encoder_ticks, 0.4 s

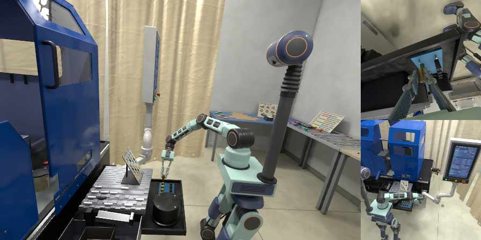R joints 69 88 34 59 -8 71 42, 430 -287 759, 9 68 -73, -100 8 -5, 16. Torso joints 428. Base. Camera 375 886 1514, -2 -96 -26, -100 0 9
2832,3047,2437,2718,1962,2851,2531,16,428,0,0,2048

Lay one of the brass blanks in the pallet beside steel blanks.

2859,2898,2476,2960,1890,2689,2493,0,430,0,0,2048
